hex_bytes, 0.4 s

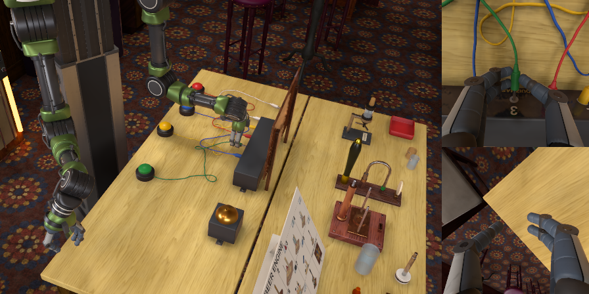R -400 1155 841, 0 100 0, 78 0 63, 40, tips 0 -29 145, 12 28 147, -12 28 147. L 153 1228 1457, -1 100 0, 38 0 92, 9, tips 0 13 144, 12 -13 146, -12 -12 146. Base. Camera 1277, 4 65 76, 100 -7 0

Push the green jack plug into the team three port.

800800800800800800AED8008008008008008008008008006D5812804800800800FFF800800800800800800800800800800800800
